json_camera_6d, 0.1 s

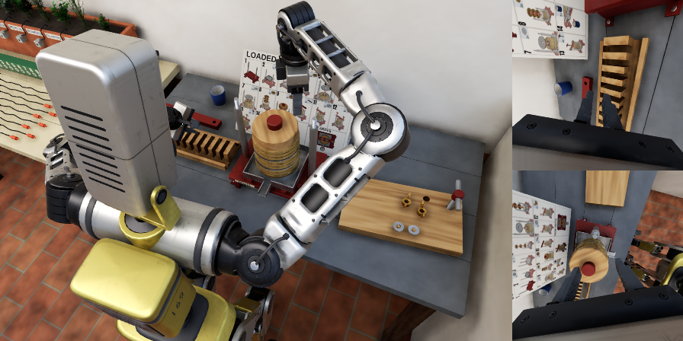R 98 -173 862, 9 59 80, 1 81 -59, 62. L -207 -147 1183, 36 6 93, -44 89 11, 18. Base. Camera 999, -9 -58 -81
{"right": {"position": [0.098, -0.173, 0.862], "rotation": [0.996, -0.061, -0.067, 0.010, 0.807, -0.590], "gripper": 0.062}, "left": {"position": [-0.207, -0.147, 1.183], "rotation": [0.821, 0.452, -0.349, -0.442, 0.890, 0.114], "gripper": 0.018}, "base": [0.000, 0.000, 0.000]}

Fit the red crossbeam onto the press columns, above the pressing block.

{"right": {"position": [0.098, -0.172, 0.861], "rotation": [0.996, -0.061, -0.066, 0.010, 0.807, -0.591], "gripper": 0.062}, "left": {"position": [-0.207, -0.147, 1.183], "rotation": [0.821, 0.453, -0.348, -0.442, 0.890, 0.114], "gripper": 0.018}, "base": [0.042, 0.000, -0.062]}
